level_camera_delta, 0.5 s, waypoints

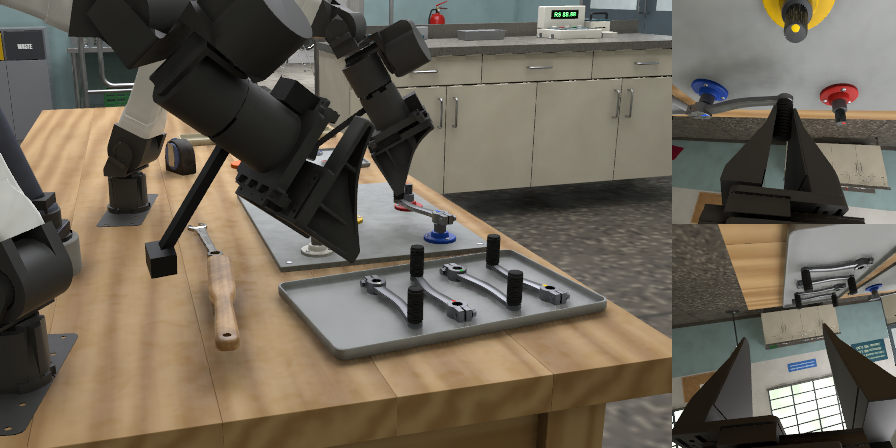R -13 210 655, 67 61 41, -51 -1 86, 75. L 89 287 1157, 49 87 -1, 6 -2 100, 16. Camera 349, 0 29 96, 100 1 0

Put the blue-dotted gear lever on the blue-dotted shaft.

L500503500499500500518
